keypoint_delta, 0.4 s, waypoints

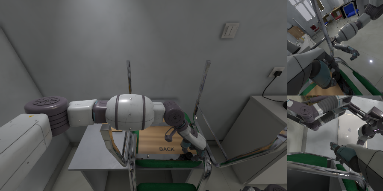R 320 706 215, -69 37 62, -72 -33 -61, 0, tips 83 118 98, 33 101 130, 7 105 137. L 220 563 307, 0 100 0, -96 0 27, 3, tips 8 -42 153, 37 -76 154, 9 -55 87. Base. Head 0 35. Camera 1402, 0 58 81, 100 0 0

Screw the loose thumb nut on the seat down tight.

R500501501499499499499499499t501500500i500500500m500500500 L501500501503500498495500500t494499500i506500500m500500499 B499500500
